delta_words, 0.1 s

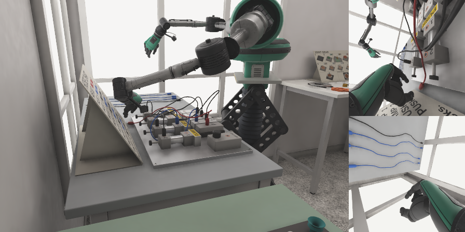R -149 100 1602, -17 65 74, -66 48 -58, 15, tips 15 26 124, 15 68 125, 6 44 74, -10 40 66, -21 39 59. L -193 307 973, -38 80 46, -52 22 -82, 15, tips 15 -26 124, 15 -67 125, 7 -43 74, -10 -40 66, -21 -39 59. Base. Camera 365, 0 31 95, 100 0 0

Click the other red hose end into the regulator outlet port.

R right 0 open 1t500500500i500500500m500500500r500500500l500500500 L right 1 down 3 open 1t500500500i500500500m500500500r500500500l500500500 B500500500
